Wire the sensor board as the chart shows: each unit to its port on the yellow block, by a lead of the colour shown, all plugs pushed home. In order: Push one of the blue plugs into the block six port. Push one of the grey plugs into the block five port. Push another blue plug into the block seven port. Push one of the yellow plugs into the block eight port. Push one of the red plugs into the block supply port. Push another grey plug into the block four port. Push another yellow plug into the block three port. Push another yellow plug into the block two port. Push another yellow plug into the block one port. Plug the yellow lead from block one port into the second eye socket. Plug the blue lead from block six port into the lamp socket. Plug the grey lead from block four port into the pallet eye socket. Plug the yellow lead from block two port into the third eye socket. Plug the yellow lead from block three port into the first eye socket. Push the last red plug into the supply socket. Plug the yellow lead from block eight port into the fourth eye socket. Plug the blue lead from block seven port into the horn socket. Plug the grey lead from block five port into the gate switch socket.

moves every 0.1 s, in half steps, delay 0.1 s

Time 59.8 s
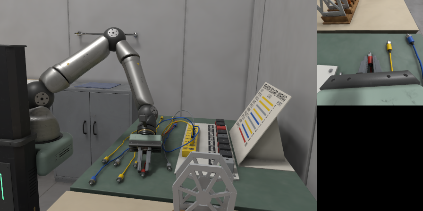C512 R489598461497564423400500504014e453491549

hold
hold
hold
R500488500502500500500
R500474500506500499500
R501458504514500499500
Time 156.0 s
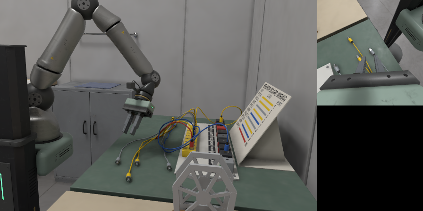C512 R471578493474581448411500545024e429461516

R481526498503462497500
R481526498504464499500
R483524498506468499500e484492491
R485520497504472499500
R489514498502480500500
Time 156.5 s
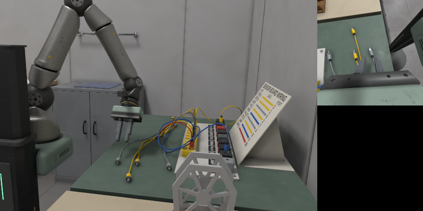C512 R467585492492584446401500514024e424459516

R494508501502488500500
R498504498502494500500
hold
R500500500
hold
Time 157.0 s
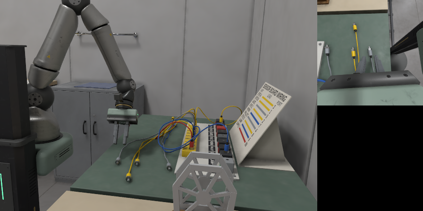C512 R466586492496584446400500508024e423458515

hold
R499506494494498501500
R500512490486496501500
R500518484478494501500
R498524480474492502500
R498528480472490502500
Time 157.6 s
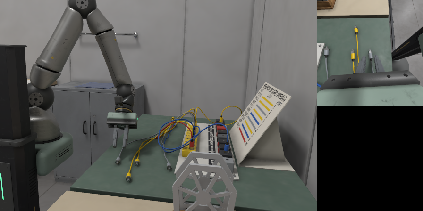C512 R465591488498573432400500503024e431463521

R500526480473490500500
R500526484482494500500
R499526488490498500500
R500522492496498499500
R499516496
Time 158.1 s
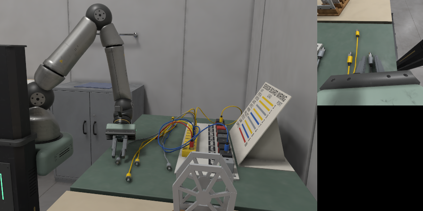C512 R465597484501564423400500498024e442472529

R498508498500500500500
hold
hold
R502500500500500500476
hold
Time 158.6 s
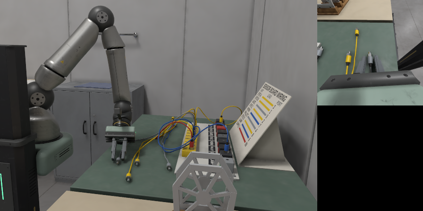C512 R465598484501564423400500499014e443472530

R500500500
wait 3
R500490500502502500500
R502476502504504501500
R507462505508508500500
R516450509514512499500
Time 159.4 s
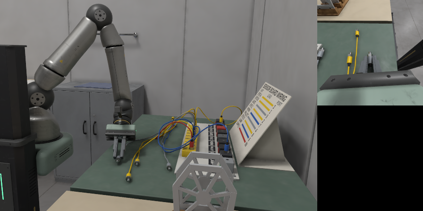C512 R466594485499566425400500501014e438468526

R525442513520518500500
R534438517524522499500
R541440520526524496500
R544442523525526494500
R544442523527526494500
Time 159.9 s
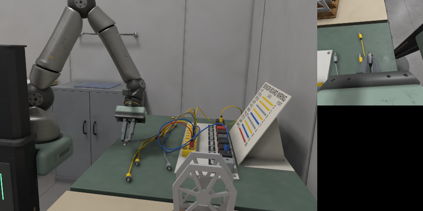C512 R476577490487582444403500523014e425459515

R544444523527524492500
R544444523526524490500
R544444525526526490500
R548448524524526488500
R551456528524524487500
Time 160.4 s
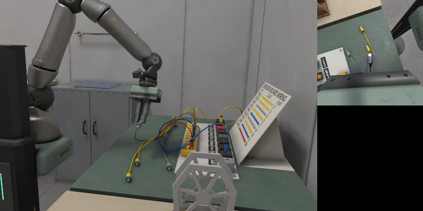C512 R488561497485594470411500545014e421457511

R556468531524524487500
R560476532523526485500
R565484535523526483500e522508487
R566486537523524483500
R567488534522524481500
